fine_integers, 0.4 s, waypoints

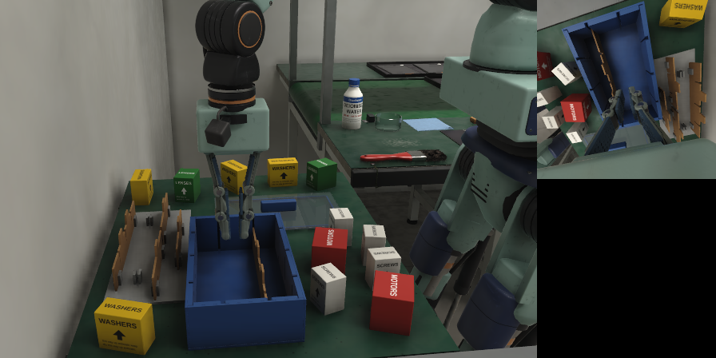R 508 152 864, 0 0 -100, 100 1 0, 13. Camera 530 823 1217, -10 -92 -39, -99 11 0
50752,15155,86382,22079,22284,17,1299

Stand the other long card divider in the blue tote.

63777,7269,87167,22123,22296,-22,1300
